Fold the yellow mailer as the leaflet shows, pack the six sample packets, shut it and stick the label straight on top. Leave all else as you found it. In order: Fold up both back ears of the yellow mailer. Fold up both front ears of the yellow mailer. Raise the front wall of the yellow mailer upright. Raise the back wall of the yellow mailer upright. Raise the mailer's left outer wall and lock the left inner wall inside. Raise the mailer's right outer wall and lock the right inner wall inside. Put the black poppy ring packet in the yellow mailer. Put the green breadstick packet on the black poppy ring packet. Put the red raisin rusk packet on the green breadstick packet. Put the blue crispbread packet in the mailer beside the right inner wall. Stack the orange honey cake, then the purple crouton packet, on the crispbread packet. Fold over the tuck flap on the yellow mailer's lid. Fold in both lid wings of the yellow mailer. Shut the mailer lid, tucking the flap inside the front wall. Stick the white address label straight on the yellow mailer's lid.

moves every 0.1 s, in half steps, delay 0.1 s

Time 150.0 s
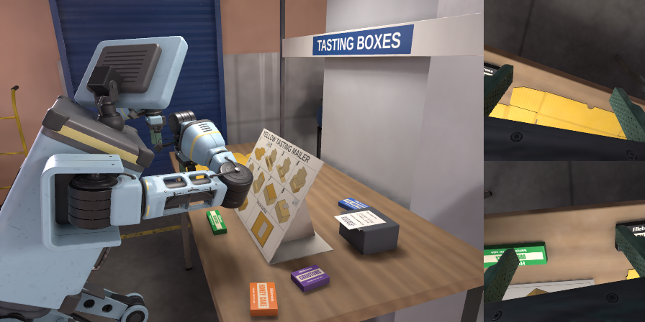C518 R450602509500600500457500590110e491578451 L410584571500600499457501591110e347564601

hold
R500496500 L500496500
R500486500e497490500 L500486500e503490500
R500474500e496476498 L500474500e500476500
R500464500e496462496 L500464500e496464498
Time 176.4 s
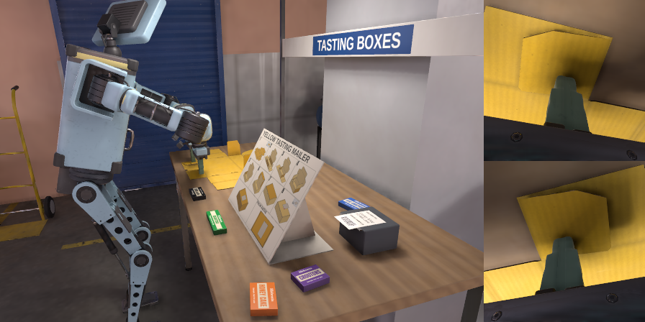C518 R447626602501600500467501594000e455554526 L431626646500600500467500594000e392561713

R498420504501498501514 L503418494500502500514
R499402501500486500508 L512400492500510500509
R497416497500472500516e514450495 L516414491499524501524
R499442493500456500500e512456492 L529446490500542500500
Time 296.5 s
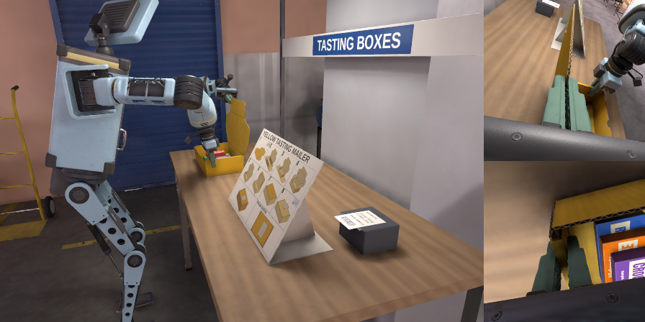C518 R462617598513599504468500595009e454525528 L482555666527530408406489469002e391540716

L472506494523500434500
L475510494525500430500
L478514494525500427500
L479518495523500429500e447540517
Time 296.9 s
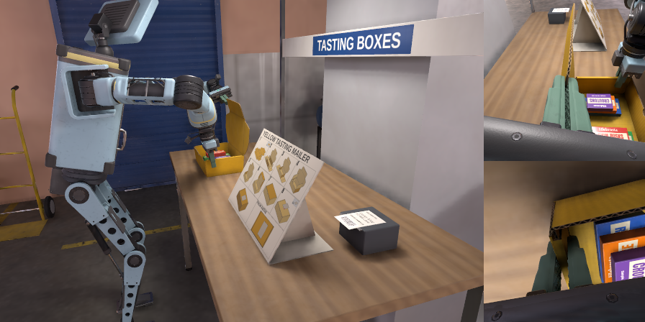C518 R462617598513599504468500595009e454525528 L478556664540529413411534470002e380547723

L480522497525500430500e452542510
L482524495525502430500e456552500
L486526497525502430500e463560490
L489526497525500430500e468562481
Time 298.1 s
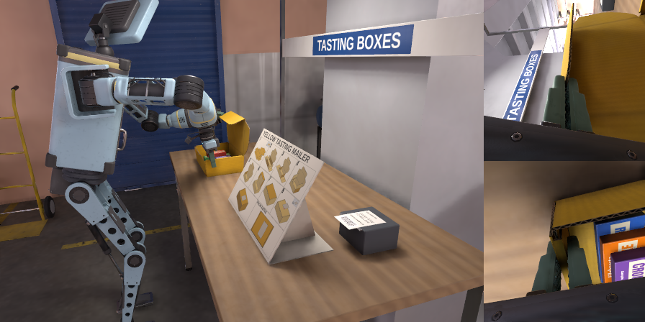C518 R462617599513599504469500595009e454525528 L471570663556489418532594510002e365583706

L504500502505496485500
L493484498489496535500
L487476498480498560500
L489476497477500563500
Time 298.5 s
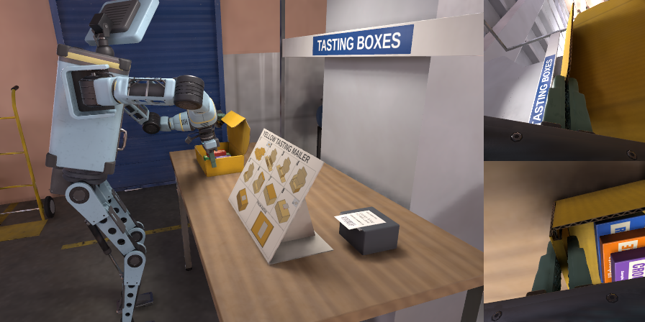C518 R462617599513599505468499595009e454525528 L473572663555485418548586516002e366584704

L493474498478500564500
L496474498477500566500e497442561
L499472501477500566500
L500474503477500563515
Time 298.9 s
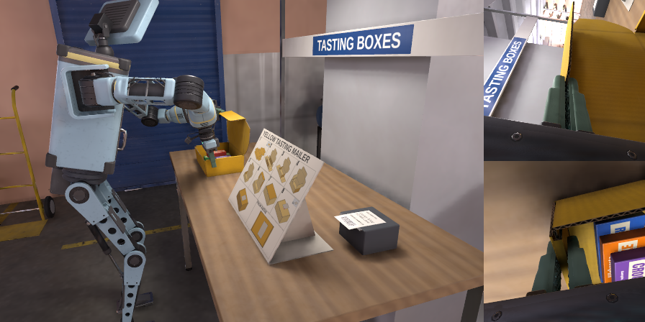C518 R462617599514599505469500595009e454525528 L471567662559500420501600501002e363574716

L500480503483500546513
R500504497499500501531 L498488504488502531523
L498494504492502524500
R500500497 L498492510494500522517
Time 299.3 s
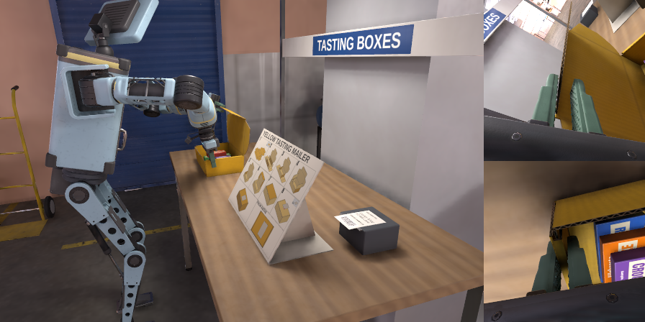C518 R462617598513599505469500595009e454525528 L471562663558510419468594489016e365564723

R500472500e499476496 L482486531492500521500
R500442500e499460490 L469482554495502518500
R499430501e498456486 L473484556518508499500
R499432499501496501500e496462481 L487492545542516480500
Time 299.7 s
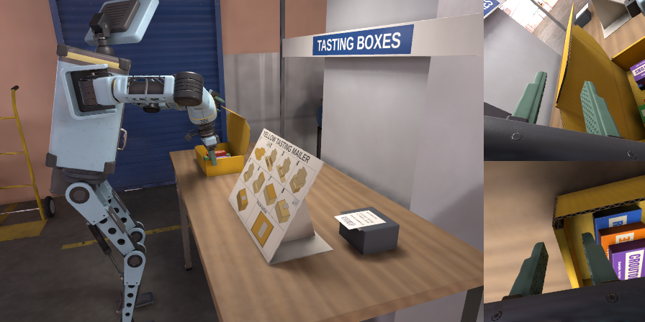C518 R463611598513599504469500595040e454521527 L468559670555516418452586484040e362559728

R517424489501474504500 L496490537552522470500
R532424478503452509500 L499496534552524470500
R543420479505442509500 L503496533550526469500e524464502
R550420480508440509500 L505496531549530470500
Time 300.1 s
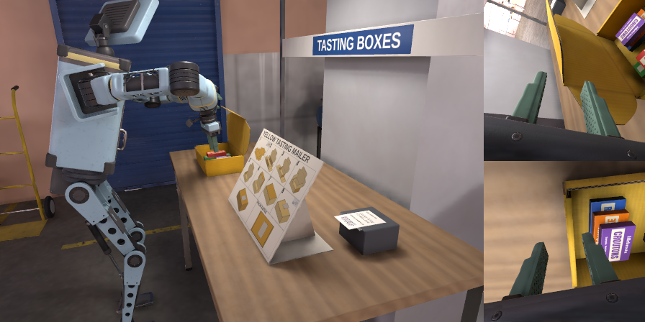C518 R466595596509599508452498588040e452513520 L466557679547534419469593521040e364552730

R557422485508440506500 L506496530549532470500
R564428489508442506500 L509500524548534472500
R569430495510442505500 L511500523546538473500
R572434498514442503500 L512502522545540474500
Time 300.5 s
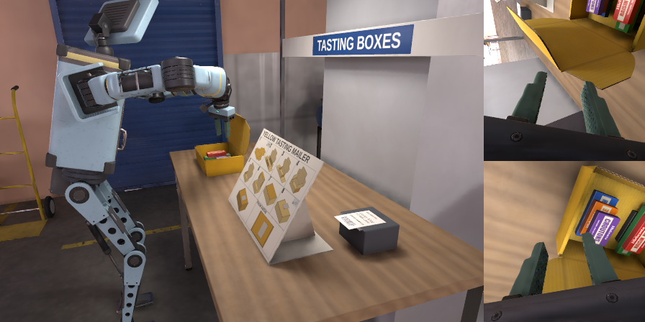C518 R478578593499599516420490559040e450510513 L467557685539553424499582557040e371545729

R575442501516442502500 L514506517542542474500
R575450504516440499500e513502546 L515506513540544476500
R572468509517440498500e514508556 L515510510539548480500
R566486512520442498500e515518566 L514510509536548480500
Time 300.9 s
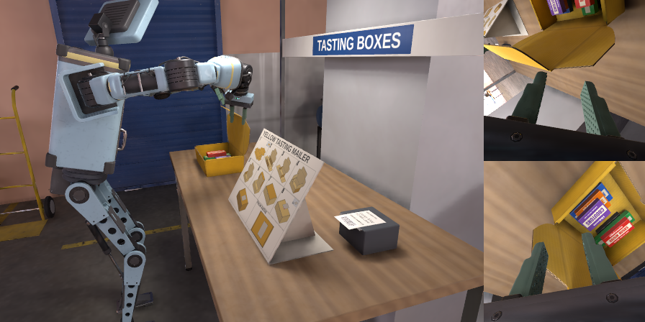C518 R494565593488596524403483518040e452510520 L470558689527569433535558574040e380539725

R548520513521442496500e512534560 L513516505536550480500
R529540514521446494500e509538547 L514516500535552481500
R511536509513466496500 L511524495533554485500
L509530492532556487500
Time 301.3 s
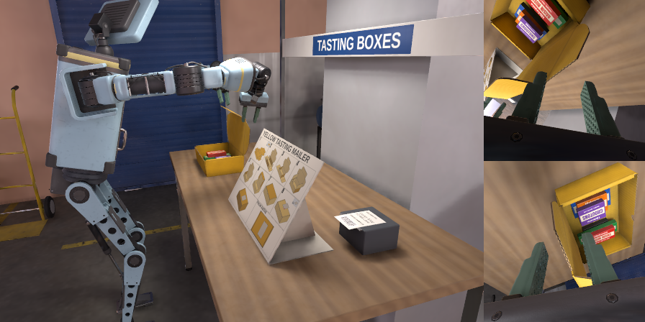C518 R504567596478592531404486474040e454516532 L473561690515582444568532566040e390533718

L505532487527558488500
R501498499 L499536484524554491500
L499524490514534495500
L500508497506512497500
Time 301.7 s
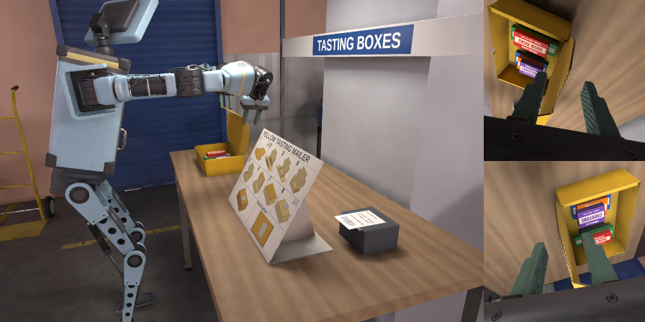C518 R505569596477592532406487469040e455518534 L474568688502591458592514536040e397531711

hold
hold
hold
hold
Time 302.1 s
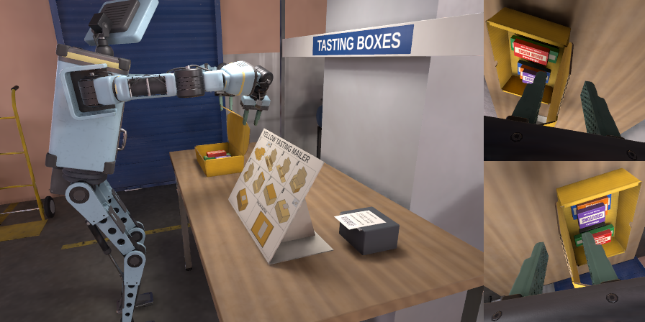C518 R505569596477592532406487469040e455518534 L474569687501592461594512531040e397531710

L501500499
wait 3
R498520507501500499490 L503520489501500499500
R495540513503500494500 L506540480502500496490e497516503
R494550517502500493500 L509550478502502496500
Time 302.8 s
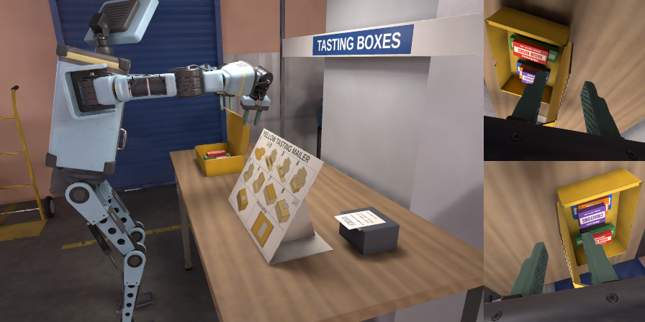C518 R505570597477592532406488469035e455518533 L474570686501592461594512531040e397532710

R494542514502502496470 L508542482500502494469
R497526508 L505526487502500496500
R500510503501500499500
L500500500
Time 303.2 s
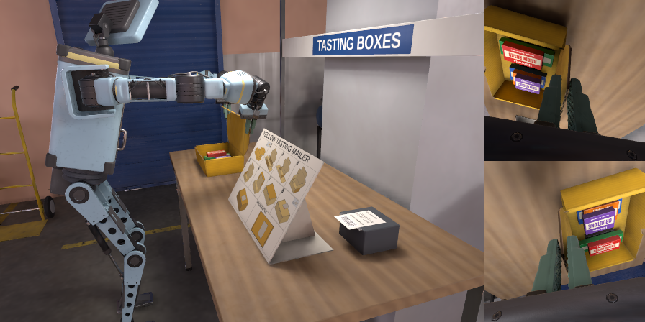C518 R504579599480592533405491469003e455523532 L476579682504592462595509531003e397536710

hold
hold
R497500500500504500500 L499500499500496500500
R487500498497526500500 L490500493500474500500
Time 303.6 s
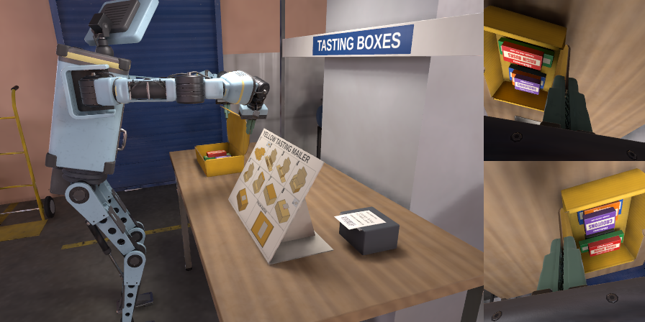C518 R504579599481592533405492469002e455523532 L476579682504592462595509531002e397536710

R477498497496550498500e492480439 L481498488503452500500
R473498498496560498500e489474439 L476498484503440500500
R472498502494562500500e489474453 L477498481503438500500
R474498505494562500500e491474467 L482498478503438503500
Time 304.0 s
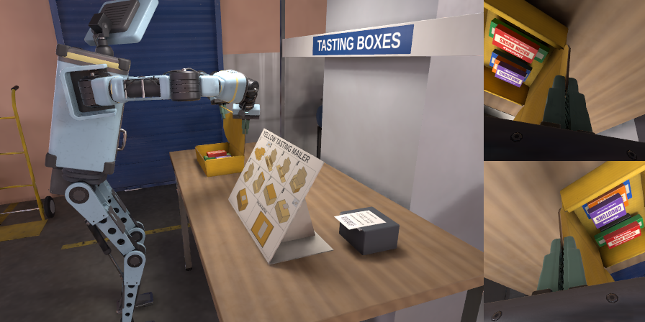C518 R499579599495593535400493504002e453519521 L471579680516594469578507562002e390538717

R474498508494562500500e492472480 L484500477503438503500
R474498511494562500500e496470496 L485500476503440503500
R477498513494562500500 L488500473503440503500
R480500516494562500500 L491500473503438503500
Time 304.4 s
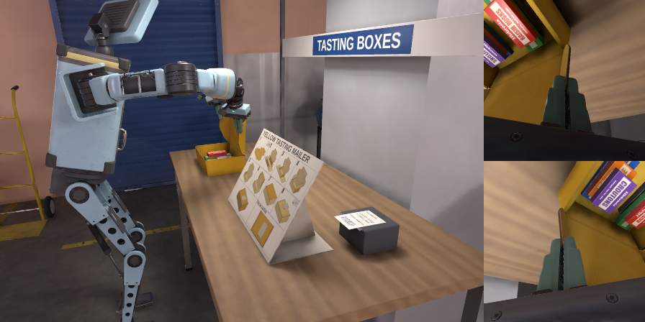C518 R494578600510594532410495544002e451513516 L468578676526595480547506588002e386539721

R481500518494562500500 L492500471504440502500
R482500519494562500500e506474541 L497500473504440502500
R484500521494562500500e506474547 L501502472503440503500
R488500522496562501500e507480557 L504502472503438503500
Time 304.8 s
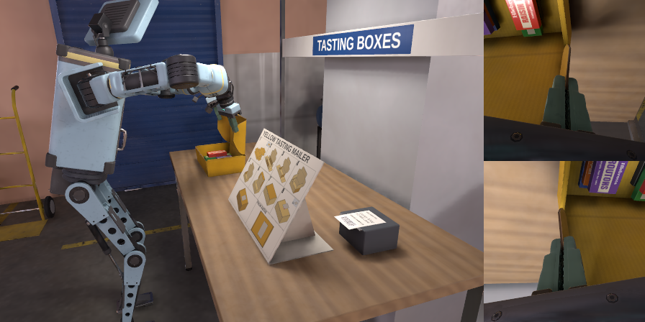C518 R489578604523595521439498579002e452508521 L467578670530595497503502600002e389539717

R487502521496558498500 L502504473503442500500
R476508509502542487500 L485512478505460487500
R461518493508520476500 L464520482508482473500
R452524484511510471500 L452526484509492469500e467524526
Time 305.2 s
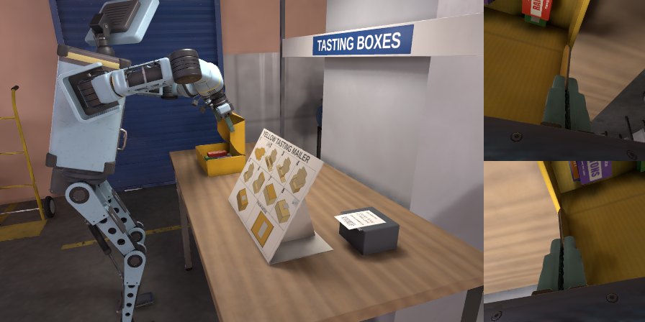C518 R484579608537593509475500597002e453504531 L465579664535593514463500593002e395540711

R452528484511508471500 L452532484508492471500e468526522
R459532486511506471500 L458536487508494471500e471532516
R462538486512504469500 L459542489508498471500e470540515
R466540488512502469500 L463546490508500471500e471542510
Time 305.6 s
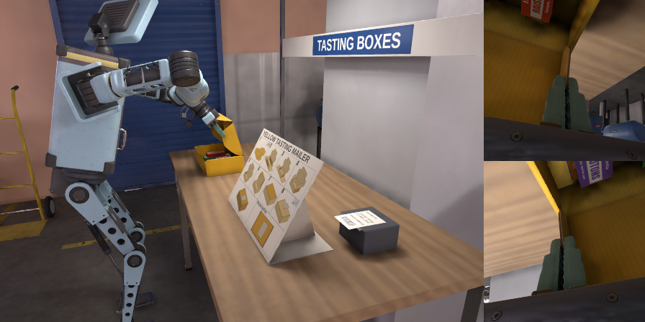C518 R476584606556581515478497597002e453506528 L457583661554581521460503592002e388546716

R469544488511502471500 L469548493508500471500e470544506
R473546489511502471500 L473552495507500469500e472546502
R478548491511502471500e504582516 L477554497508500468500e472546499
R482550492511502471500e498604504 L482556498509500469500e472546494
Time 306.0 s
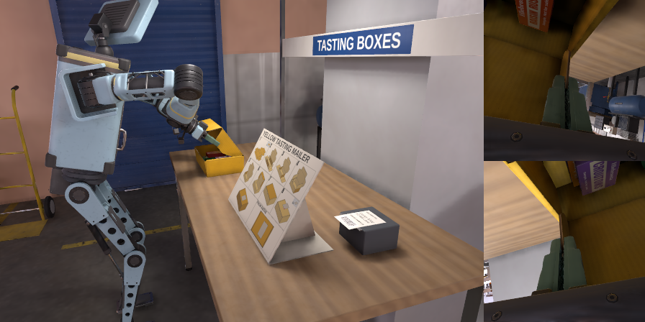C518 R469592603574563522476494597003e454517531 L450591658573563526462506592002e383555717

R487546493511500471500e490606495 L486552500508500473500e475542491
R493530496506500483500e492568494 L490538501502500484500e485526495
R497514497502502496500 Le492510500
L498510504498500504500
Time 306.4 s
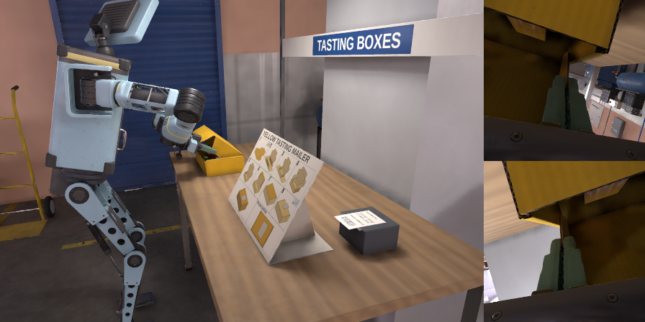C518 R465601602586544527474492596002e454537531 L447600657585543529464508593002e379563715

hold
hold
L500500500500500500500
hold
hold
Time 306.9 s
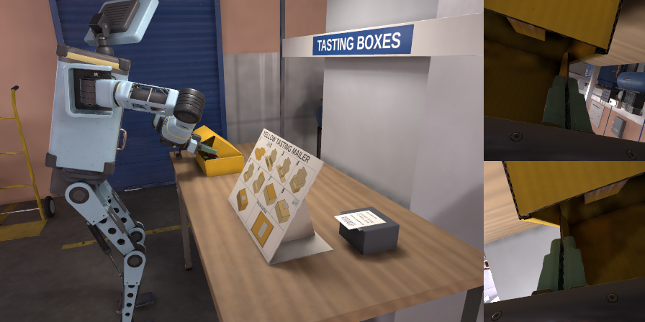C518 R465601602586544526474492596002e453537531 L447600657585543529464508593002e378563715

hold
L501500501499500499514
hold
hold
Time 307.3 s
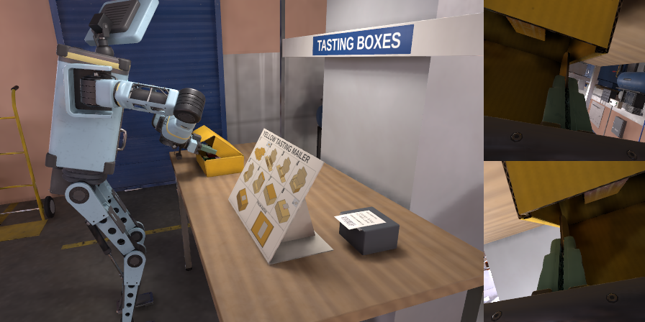C518 R465601602586544526474492596002e453537531 L447600657585544529464507593003e378563715

R501504499
L499500499
L475490494498498504500
L448478491497498506500
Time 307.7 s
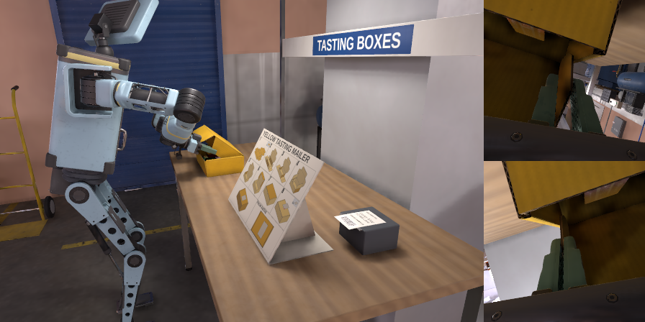C518 R465601602586544526475492596002e453537531 L446599657585543529464508593016e378564715

L444472517e475486529
L455472554501500501511e455464554
L472466576509508516500e450436569
L486460576522518535512e457412568
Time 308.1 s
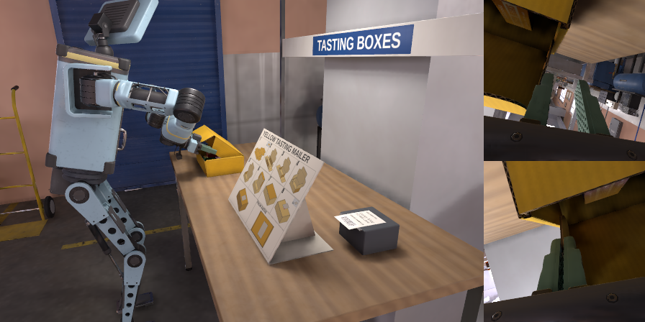C518 R465601602586544526475492596002e453537531 L436594662584546529463508593026e372561721

L497454558526526545500e473404553
L502450540525530547511
L504454519523532547500
L508452500521534546511
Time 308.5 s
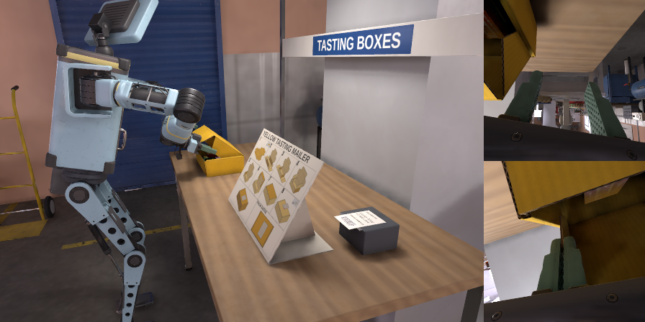C518 R465601602586544526475492596002e453537531 L435583675570567524486480597049e366542733

L513456482520536544500
L515458469517538544511
L518464455514542544500
L519470444513544543511
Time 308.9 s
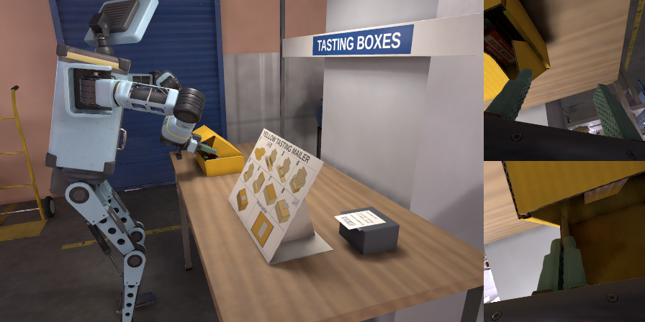C518 R465601602586544526475492596002e453537531 L437574671551584517522468592071e373528732

L522478436510544543500
L526486431506546541508e572468443
L530496427503548538500
L529506426500548538500
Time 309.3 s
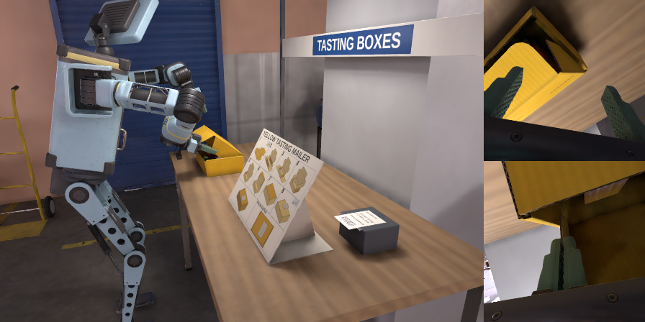C518 R465601602586544526475492596002e453537531 L442570657527596509560476576090e388520721

L532518426496548537500
L535532429493550534500
L536550433491550534500
L534560440488548531500
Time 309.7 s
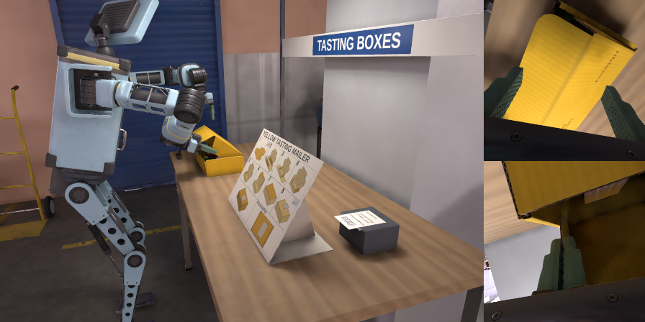C518 R465601602586544526475492596002e453537531 L449575641502600500588498548090e401521706

L524558461491532520500
L510546488497512506500
L501538501500502497500
R501504499500502503515 L499530501502500493500
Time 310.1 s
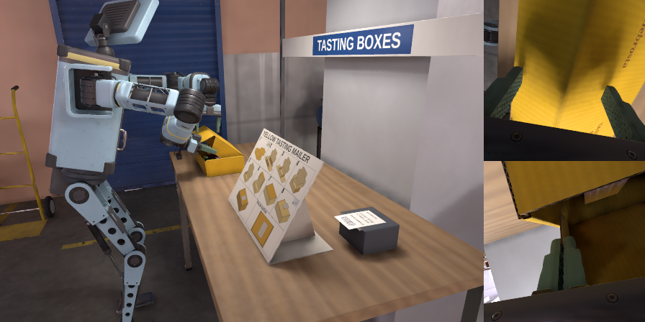C518 R465601602586544526475492596002e453537531 L453586634488599496594512530090e408529694

R501504499500502503514 L500518500503500494500
hold
L500506500
R497494503
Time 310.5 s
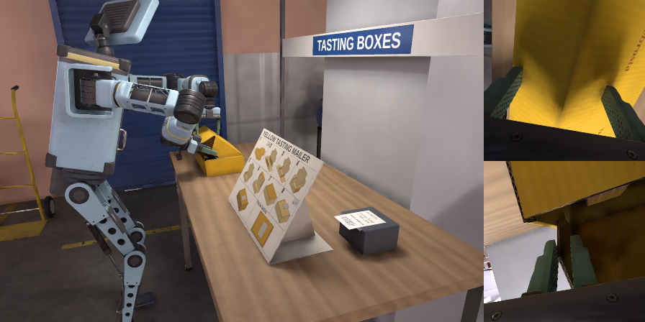C518 R466602602586545525475492597016e453537531 L453588634491600497595510530090e407531695

R478482494
R454466480
R463460455501500501500e493496449
R495464431500500503520e479498396 L500508500502500496489
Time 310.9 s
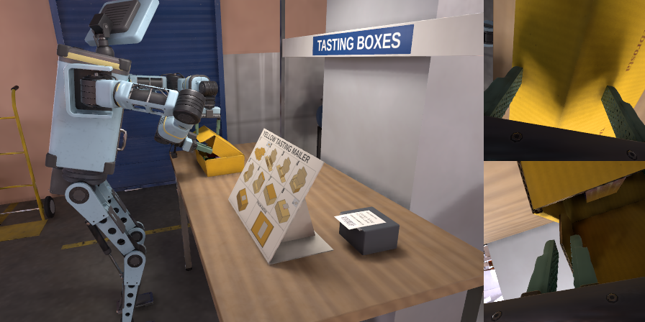C518 R461598600586545525475492597016e453537530 L453588634490599497595510530091e407531695

R525466416491494511500e467464360 L504516502505500485500
R539470413480484522540e455422353 L507520502509500472479
R540460426475478529540e440414358 L508520503512500464500
R537452440476474533540e430422379 L507518504511500462490e494492514
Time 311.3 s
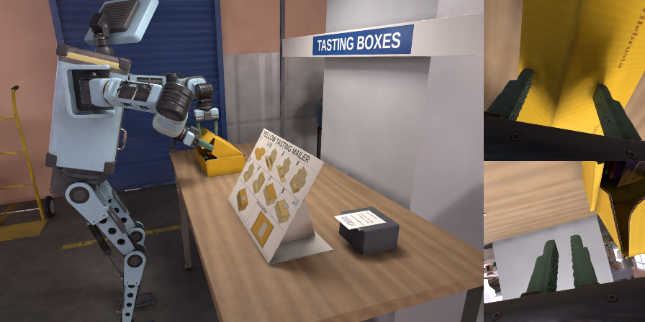C518 R465590581578557527469499595016e447529504 L454591634505600501595495530069e406531696

R528444463478474532540 L510516505512498464487
R522436482479474531540 L513512505512500464500
R511438500481474529540 L507514504509500472500
R504436513484474529540 L500512503505500482500
